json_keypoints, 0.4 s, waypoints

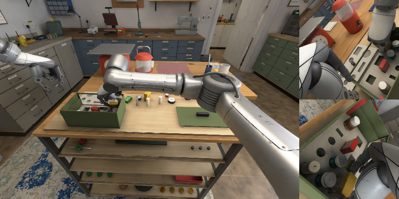R 629 209 909, 33 -19 -93, 2 98 -20, 29, tips 14 20 134, 16 81 135, 7 49 68, -11 47 60. L 560 407 1044, 0 0 -100, -88 47 0, 10, tips 15 -32 134, 16 -70 136, 7 -47 80, -11 -44 71. Base. Head 3 36. Camera 142 7 1301, 81 4 -59, 5 -100 0
{"right": {"points": [590.1, 232.0, 1019.9, 629.0, 185.1, 913.7, 629.8, 232.9, 904.1], "thumb": [13.6, 19.9, 133.8], "index": [16.2, 81.2, 135.5], "middle": [6.8, 48.5, 67.8], "ring": [-10.8, 47.0, 59.7]}, "left": {"points": [559.9, 407.2, 1164.5, 546.8, 414.3, 1044.4, 573.4, 399.9, 1044.5], "thumb": [15.5, -31.7, 134.2], "index": [16.3, -69.5, 135.8], "middle": [6.7, -46.6, 80.1], "ring": [-10.7, -43.6, 71.2]}, "base": [0.0, 0.0, 0.000], "head": [0.046, 0.629]}

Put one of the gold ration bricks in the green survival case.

{"right": {"points": [591.8, 231.0, 1018.8, 629.8, 180.1, 913.1, 630.9, 235.6, 902.0], "thumb": [12.5, 12.4, 133.7], "index": [16.2, 83.0, 135.7], "middle": [6.8, 47.7, 68.0], "ring": [-10.8, 47.2, 60.1]}, "left": {"points": [560.2, 407.1, 1164.4, 547.4, 414.0, 1044.4, 573.4, 400.0, 1044.4], "thumb": [15.5, -31.0, 134.1], "index": [16.1, -69.2, 135.8], "middle": [6.6, -46.7, 80.3], "ring": [-10.6, -43.3, 70.8]}}
